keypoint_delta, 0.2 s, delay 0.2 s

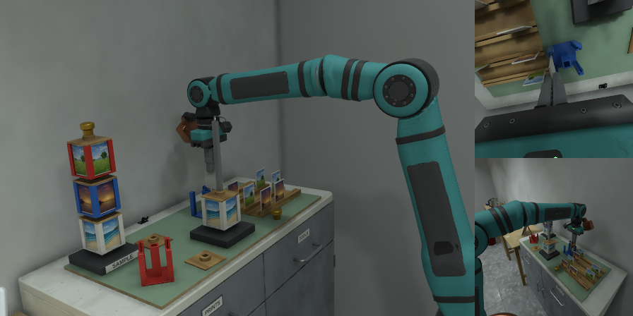R -99 373 1304, 0 100 0, -59 0 -81, 1. Camera 520, -1 26 97, 100 6 0

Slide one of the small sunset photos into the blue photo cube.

R499539500498500497504500504
